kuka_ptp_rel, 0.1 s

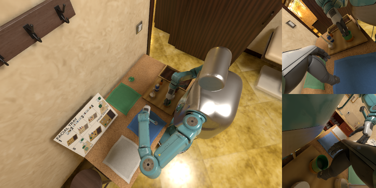R joints 15 24 -49 135 42 -86 -21, 232 -18 115, 0 0 -100, 3 100 0, 74, tips 15 2 124, 21 91 125, 4 91 125. L joints 77 75 -96 133 79 -40 -14, 329 200 163, 1 0 -100, -35 94 0, 70, tips 15 -4 125, 21 -89 126, 4 -90 125. Torso joints 368. Base. Camera 198 559 1223, 21 -41 -89, -88 -48 1

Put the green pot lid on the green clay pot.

R: PTP_REL {A1 0.53, A2 2.55, A3 2.72, A4 -0.25, A5 3.70, A6 0.82, A7 -1.62}
R: GRIP(69.4)
R: SET_thumb({thumb_x 0.0, thumb_y 1.1, thumb_z 0.0})
R: SET_index({index_x 0.0, index_y -1.4, index_z 0.0})
